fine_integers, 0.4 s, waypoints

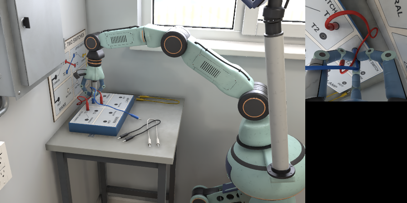R 648 -82 874, 10 5 -99, 44 -90 0, 6, tips 0 -12 132, 9 5 133, -10 6 133. Base. Camera 167 1156 1465, 15 -89 -43, -99 -17 1
64807,-8224,87398,-30348,-6952,-1741,626,0,-1185,13204,897,541,13282,-951,564,13264,0,0,0

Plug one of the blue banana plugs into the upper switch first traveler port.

64935,-8214,86152,-30333,-6945,-1648,0,0,-190,12675,-401,-255,12348,339,-135,12339,6,-1,0
